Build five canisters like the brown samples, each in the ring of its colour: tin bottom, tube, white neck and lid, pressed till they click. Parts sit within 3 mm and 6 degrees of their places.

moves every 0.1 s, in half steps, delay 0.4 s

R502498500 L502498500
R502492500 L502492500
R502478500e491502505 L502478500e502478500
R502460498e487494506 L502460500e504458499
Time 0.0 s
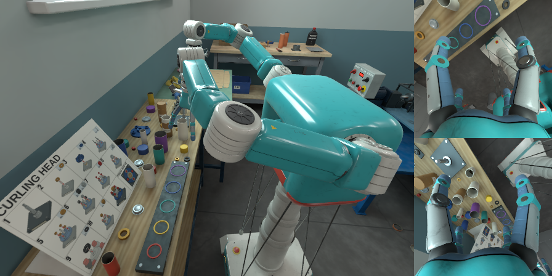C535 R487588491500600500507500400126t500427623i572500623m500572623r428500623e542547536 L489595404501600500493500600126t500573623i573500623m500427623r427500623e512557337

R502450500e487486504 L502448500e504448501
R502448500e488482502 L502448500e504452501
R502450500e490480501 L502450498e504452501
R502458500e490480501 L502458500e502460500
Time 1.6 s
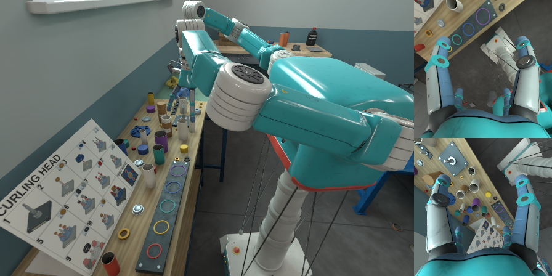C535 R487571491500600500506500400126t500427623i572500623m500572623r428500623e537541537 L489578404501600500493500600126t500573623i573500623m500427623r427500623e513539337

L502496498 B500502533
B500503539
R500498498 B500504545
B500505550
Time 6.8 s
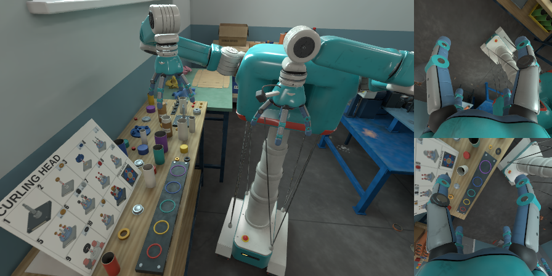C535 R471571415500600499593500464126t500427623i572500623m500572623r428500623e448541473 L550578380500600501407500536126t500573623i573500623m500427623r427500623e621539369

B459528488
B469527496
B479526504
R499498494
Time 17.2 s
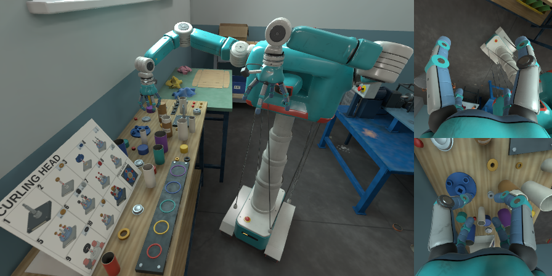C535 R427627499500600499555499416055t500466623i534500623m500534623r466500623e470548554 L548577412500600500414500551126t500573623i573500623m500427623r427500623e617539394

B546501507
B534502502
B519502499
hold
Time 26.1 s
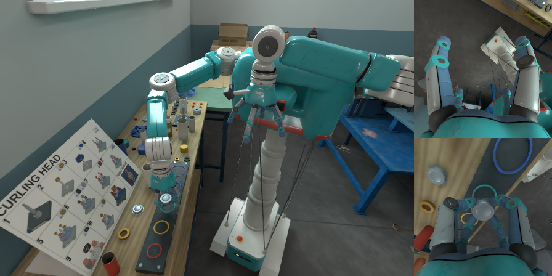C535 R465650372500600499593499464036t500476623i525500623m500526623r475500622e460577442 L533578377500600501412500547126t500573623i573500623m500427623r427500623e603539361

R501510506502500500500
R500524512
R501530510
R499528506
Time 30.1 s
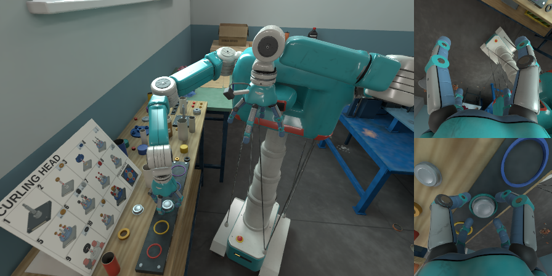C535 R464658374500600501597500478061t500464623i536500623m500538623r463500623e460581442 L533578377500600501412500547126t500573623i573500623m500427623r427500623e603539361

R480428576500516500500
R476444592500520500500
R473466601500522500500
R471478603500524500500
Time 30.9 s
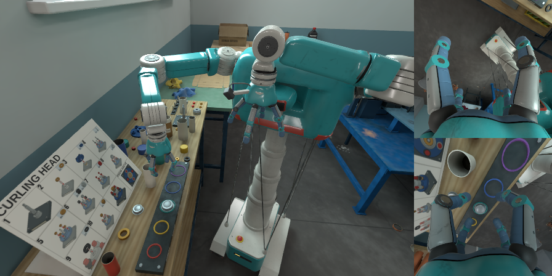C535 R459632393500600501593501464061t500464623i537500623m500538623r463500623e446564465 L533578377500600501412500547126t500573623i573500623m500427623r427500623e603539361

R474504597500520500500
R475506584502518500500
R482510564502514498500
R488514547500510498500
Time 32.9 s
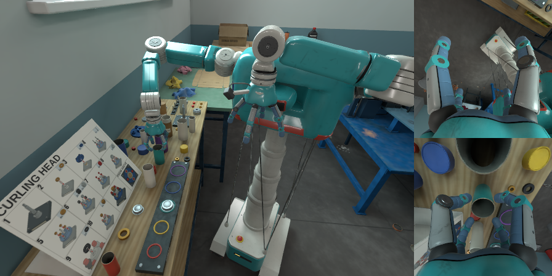C535 R446644440500600501574500433056t500466623i534500623m500535622r466500623e444558504 L533578377500600501412500547126t500573623i573500623m500427623r427500623e603539361

hold
hold
Rt500504500i496500500m500496500r504500500
Rt500512500i488500500m500488500r512500500
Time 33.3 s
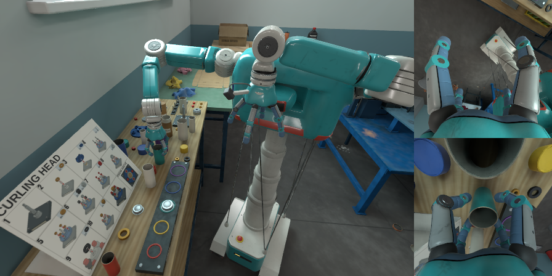C535 R446649440500600501574500433057t500465623i535500623m500535623r465500623e444560502 L533578377500600501412500547126t500573623i573500623m500427623r427500623e603539361

Rt500512500i488500500m500488500r512500500
Rt500503499i495500499m500495499r505500499
Rt500508496i487500495m500487495r513500495
Rt500516493i477500489m500477489r523500489
Rt500519491i472500486m500473486r527500486
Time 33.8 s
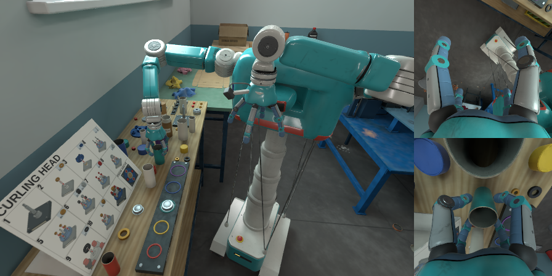C535 R446649440500600501574500433049t500469623i531500623m500532623r469500623e444560502 L533578377500600501412500547126t500573623i573500623m500427623r427500623e603539361

Rt500518492i473500487r526500487
Ri474500487m500474488
Rr525500488
hold
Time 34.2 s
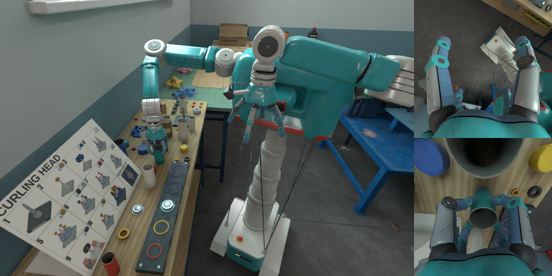C535 R446650440500600501574500433039t500474622i526500623m500527622r474500622e444560502 L533578377500600501412500547126t500573623i573500623m500427623r427500623e603539361

R500496500
R502482500
R504466497
R514450486500496500500
R524442473500492500500
R536444452500488500500
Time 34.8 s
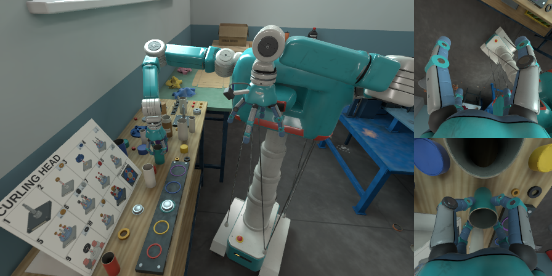C535 R446649440500600501574500433038t500474622i526500623m500526622r474500622e444560502 L533578377500600501412500547126t500573623i573500623m500427623r427500623e603539361

R547450431500484500500
R549462417500480500500
R546474409500480500500
R542484407500478500500
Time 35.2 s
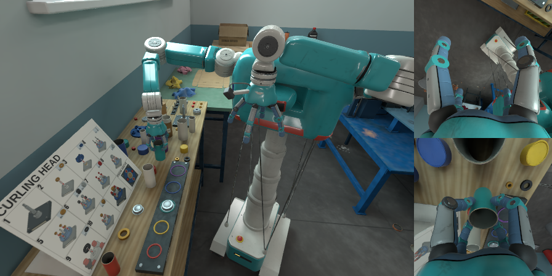C535 R448642438500600501575500434039t500474622i526500623m500526622r474500622e444557502 L533578377500600501412500547126t500573623i573500623m500427623r427500623e603539361

R536490404498478500500e510518403
R531496401498478502500
R523498400498478502500
R515500399500478500500
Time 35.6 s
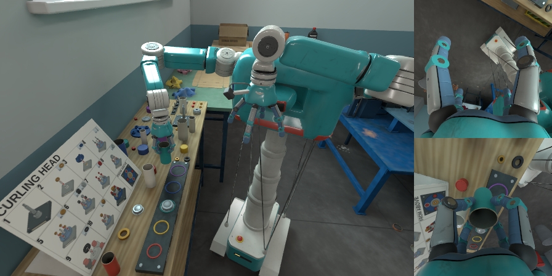C535 R459633419500600501584500446039t500474622i526500623m500526622r474500622e443561487 L533578377500600501412500547126t500573623i573500623m500427623r427500623e603539361

R509500400500480500500
R505504412498482500500
R501506426498484502500
R497508445498490502500
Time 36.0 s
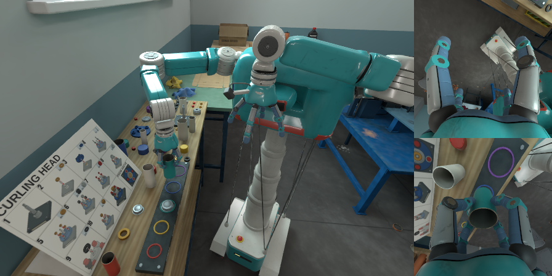C535 R465632400500600500591500459039t500474622i526500623m500526622r474500622e446565465 L533578377500600501412500547126t500573623i573500623m500427623r427500623e603539361

R497510463498494500500
R498512484498496500500
R501512496
R500506502
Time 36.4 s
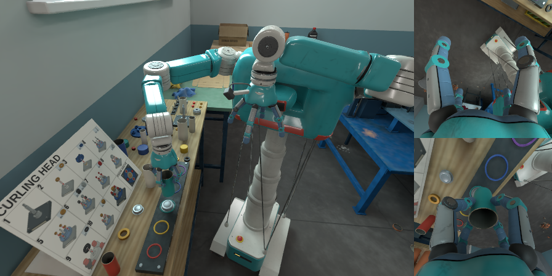C535 R466634378500600500596500474039t500474622i526500623m500526622r474500622e455569448 L533578377500600501412500547126t500573623i573500623m500427623r427500623e603539361

R500502502
hold
hold
hold
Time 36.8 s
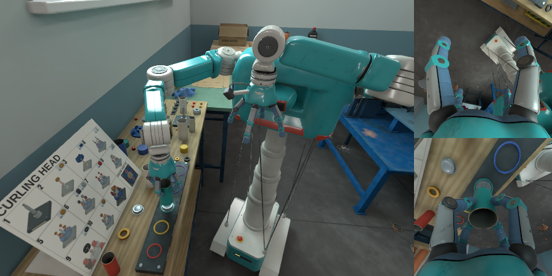C535 R465637372500600500597500477039t500474622i526500623m500526622r474500622e458571443 L533578377500600501412500547126t500573623i573500623m500427623r427500623e603539361

R499504506502500500500
R498512512
R499518510502500500500
R499516506
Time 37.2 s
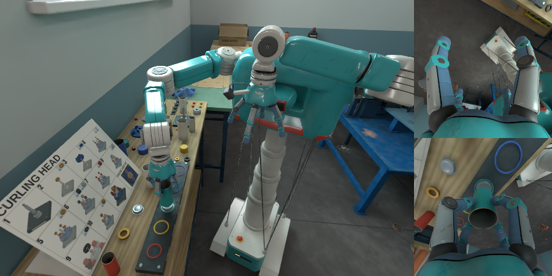C535 R465637372500600499597500477039t500474622i526500623m500526622r474500622e458571443 L533578377500600501412500547126t500573623i573500623m500427623r427500623e603539361

R501514504
R502512502
R502510500
R500508500
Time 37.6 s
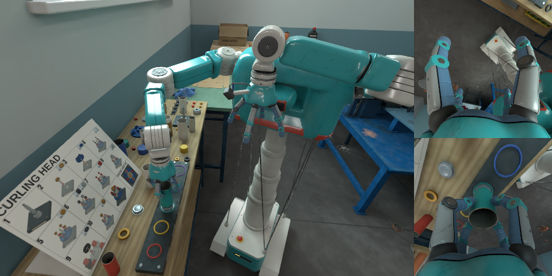C535 R465640374500600501597500477039t500474622i526500623m500526622r474500622e458572444 L533578377500600501412500547126t500573623i573500623m500427623r427500623e603539361

R500506502
R502506502
hold
R500508502
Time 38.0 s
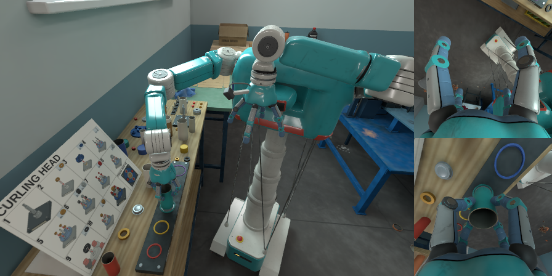C535 R465644374500600501597500477039t500474622i526500623m500526622r474500622e458574443 L533578377500600501412500547126t500573623i573500623m500427623r427500623e603539361

hold
hold
hold
hold
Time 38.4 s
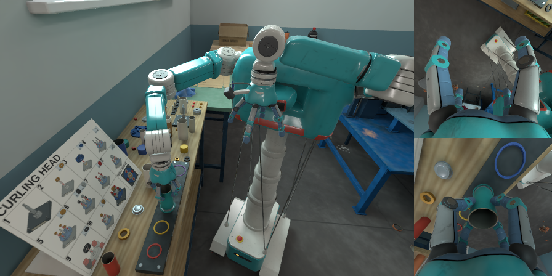C535 R465644374500600501597500477039t500474622i526500622m500526622r474500622e458574443 L533578377500600501412500547126t500573623i573500623m500427623r427500623e603539361

R502506502
R502516502
R502522502
R499528504
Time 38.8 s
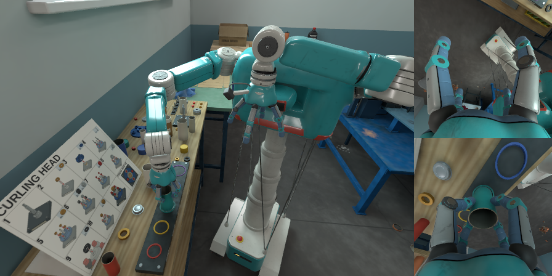C535 R464645374500600501597500477039t500474622i526500622m500526622r474500622e458575443 L533578377500600501412500547126t500573623i573500623m500427623r427500623e603539361

R499530504
R499534504
hold
hold
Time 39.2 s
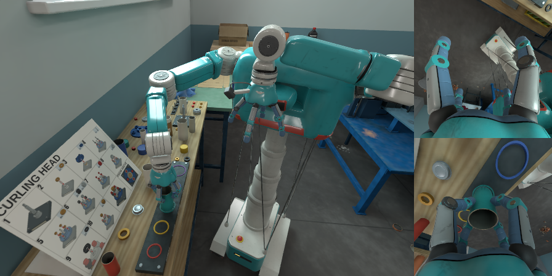C535 R465646374500600500597500477038t500474622i526500622m500526622r474500622e459576443 L533578377500600501412500547126t500573623i573500623m500427623r427500623e603539361

hold
R501516504t500509497i486500495m500486495r513500495
R501502504500500500500t500500501i499500500m500499500r501500500
R500498502t500499500i501500500m500501500r499500500
R502498502t500498500i502500500m500502500r498500500
R502498502t500497499i503500500m500503500r497500500
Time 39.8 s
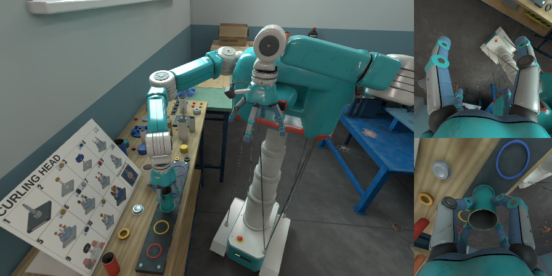C535 R465646374500600500597500477038t500474622i526500622m500526622r475500622e459576443 L534578377500600501412500547126t500573623i573500623m500427623r427500623e603539361

Rt500492500i508500500m500508500r492500500
Rt500490501i509500501m500510501r490500501
Ri508500501
hold
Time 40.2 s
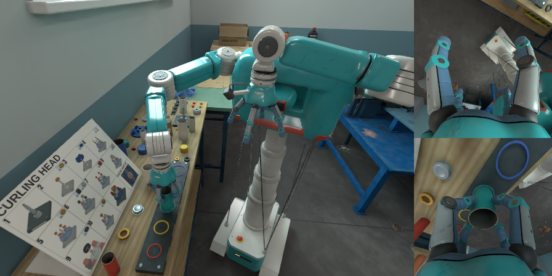C535 R465646374500600500597500477042t500472623i528500622m500528622r472500622e458575444 L533578377500600501412500547126t500573623i573500623m500427623r427500623e603539361

hold
R502492502
R502486502
R500476502
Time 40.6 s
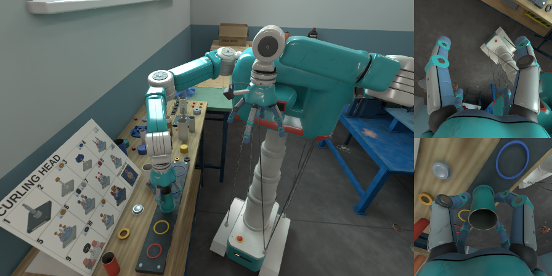C535 R465646374500600500597500477059t500464623i536500623m500536623r464500623e458575444 L533578377500600501412500547126t500573623i573500623m500427623r427500623e603539361

R500464502
R500448502
R497438508
R482438528500506500500
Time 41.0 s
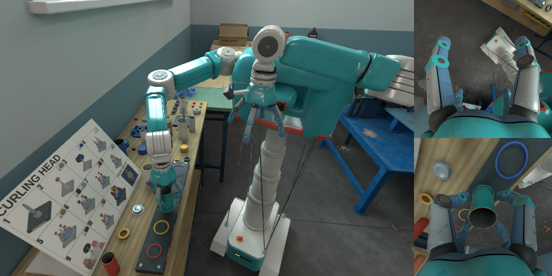C535 R465645374500600500597500477064t500461623i539500623m500539623r461500623e458575444 L533578377500600501412500547126t500573623i573500623m500427623r427500623e603539361

R467446550500512500500
R455464567500514500500
R450482572502516500500
R448494574502518498500
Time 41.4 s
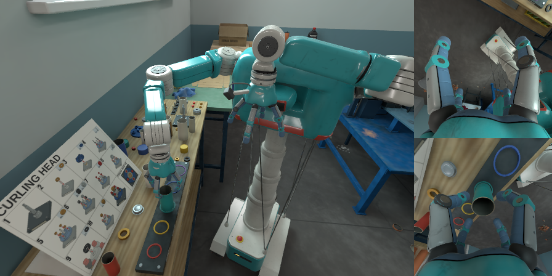C535 R464635374499600500597500477064t500461623i539500623m500539623r461500623e456570445 L533578377500600501412500547126t500573623i573500623m500427623r427500623e603539361

R449498572500516498500
R453504567500514500500
R460508557500512500500
R473512539500510500500
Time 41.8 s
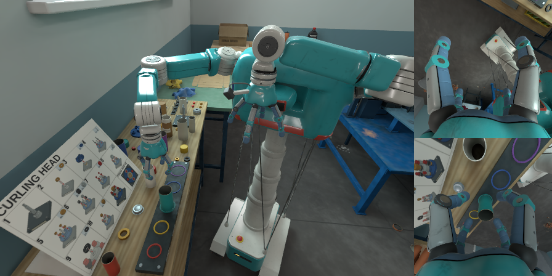C535 R455627387499600500594501467064t500461623i539500623m500539623r461500623e449565458 L533578377500600501412500547126t500573623i573500623m500427623r427500623e603539361

R483516526500506500500
R492516513
R497512506
R502506500
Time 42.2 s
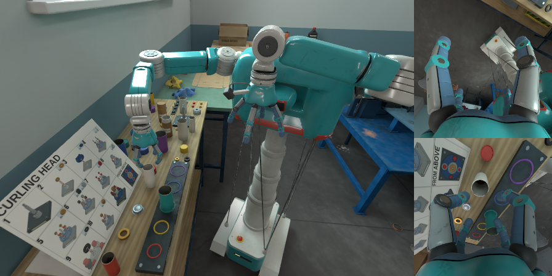C535 R445628401500600500590500457064t500461623i539500623m500539623r461500623e445563472 L533578377500600501412500547126t500573623i573500623m500427623r427500623e603539361

R502502500
hold
hold
R502510502t500504500i497500500m500497500r503500500
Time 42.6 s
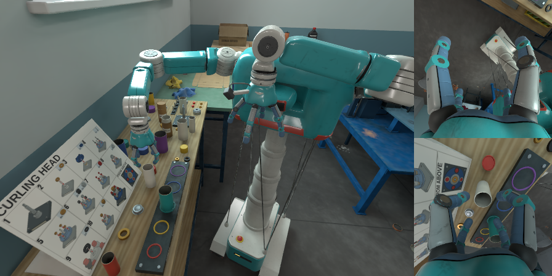C535 R443632405500600500589500454064t500461623i539500623m500539623r461500623e444564475 L533578377500600501412500547126t500573623i573500623m500427623r427500623e603539361

R502524502t500503499i496500499m500495499r504500499
R502534502t500510498i486500497m500486497r514500497
R502538500t500502500i497500500m500497500r503500500e503514494
R502532500t500509498i488500497m500489497r512500497e501510492
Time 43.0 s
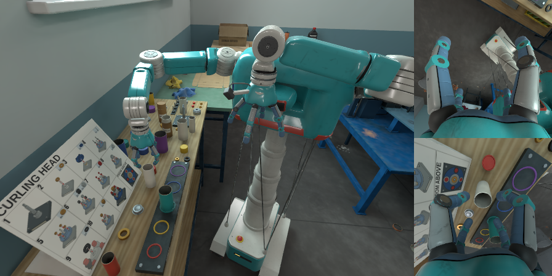C535 R443633404500600500589500454064t500461623i539500623m500539623r461500623e444564475 L533578377500600501412500547126t500573623i573500623m500427623r427500623e603539361

R500524500t500497501i504500501m500504501r496500501
R500516502t500497501
R500502500i507500502r493500502
R502502502
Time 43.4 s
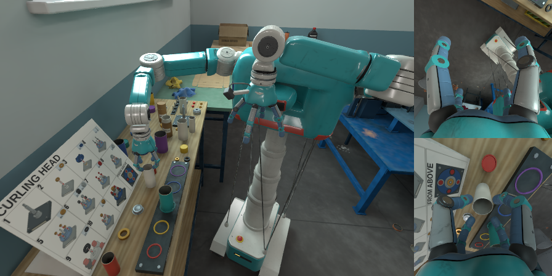C535 R443640405500600500589500454048t500468622i530500622m500530622r470500622e444567474 L533578377500600501412500547126t500573623i573500623m500427623r427500623e603538361

hold
hold
hold
R501496504t500508500i492500500m500493500r508500500
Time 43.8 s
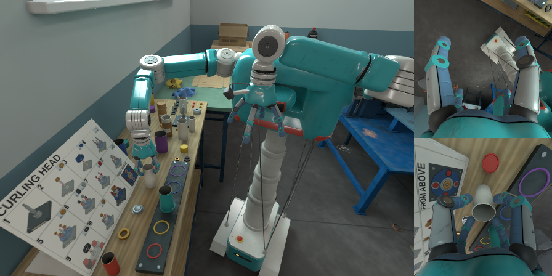C535 R443644404500600500589500454053t500466623i533500623m500533622r467500623e444569473 L533578377500600501412500547126t500573623i573500623m500427623r427500623e603539361

R503496504t500512500i488500500m500489500r512500500
R502496502500502500500t500512500i488500500m500489500r512500500
Rt500505500i495500500m500493500r505500500
Rt500502499i498500499m500498499r503500499
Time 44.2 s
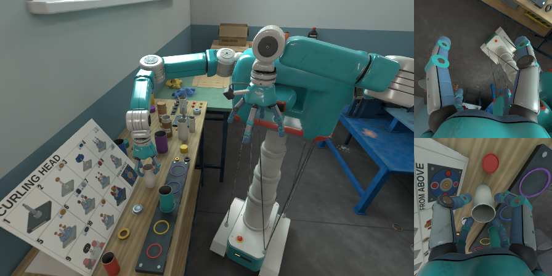C535 R443644404500600500589500454054t500466623i534500623m500534623r466500623e444569473 L533578377500600501412500547126t500573623i573500623m500427623r427500623e603539361

R502498502t500506497i493500497m500493497r508500497
Rt500508496i489500495m500490495r511500495
Rm500490496
R502494502i490500497
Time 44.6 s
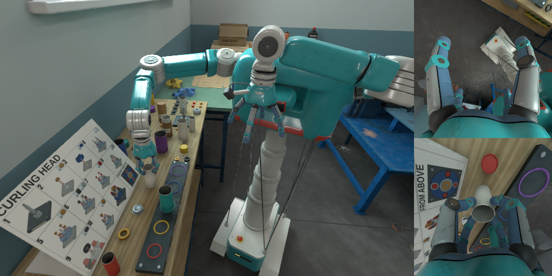C535 R443644405500600500589500454037t500475624i526500624m500526624r474500624e444569473 L533578377500600501412500547126t500573623i573500623m500427623r427500623e603539361

R502482502i491500497
R502466500r510500497
R502446500500498500500
R502430498
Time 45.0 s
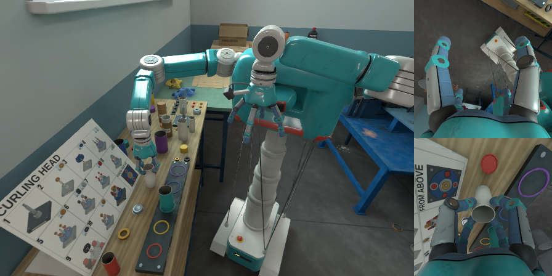C535 R443644405500600500589500454036t500476623i524500623m500526622r475500623e444569473 L533578377500600501412500547126t500573623i573500623m500427623r427500623e603539361

R507414493500498500500
R512404487500496500500
R519404476500492500500
R527410465500490500500
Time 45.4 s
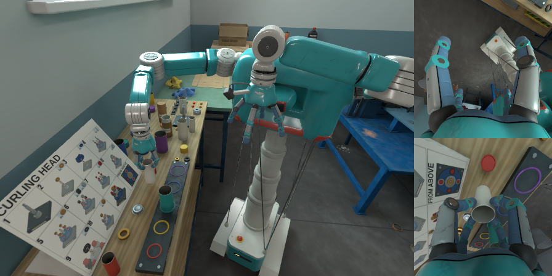C535 R444636405500600500589500454036t500476623i525500623m500526622r475500623e444566474 L533578377500600501412500547126t500573623i573500623m500427623r427500623e603539361

R539428450500486500500
R549446436500482500500
R554470426500480500500
R556490422500478500500
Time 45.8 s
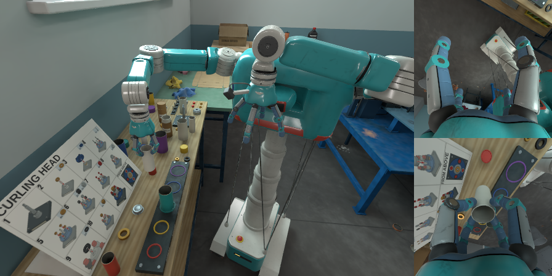C535 R446619401500600500590500457036t500476623i525500623m500526622r475500623e445559473 L533578377500600501412500547126t500573623i573500623m500427623r427500623e603539361

R551502430500480500500
R544506441498484500500
R531512460498488500500
R521516476500492500500
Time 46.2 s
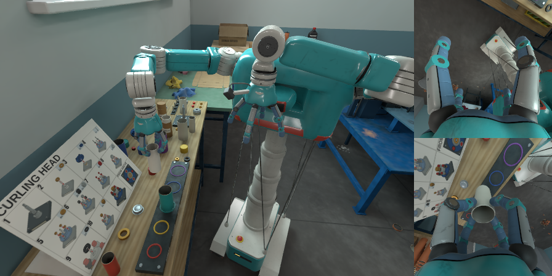C535 R457607385500600500596500471036t500476623i525500623m500526622r475500623e449555459 L533578377500600501412500547126t500573623i573500623m500427623r427500623e603539361

R509514489
R504512497
R500506502498500502500
R499502504
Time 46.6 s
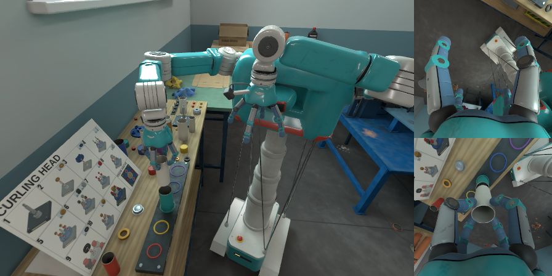C535 R465610374500600500598500482036t500476623i525500623m500526622r475500623e456557446 L533578377500600501412500547126t500573623i573500623m500427623r427500623e603539361

hold
R502498502
hold
hold
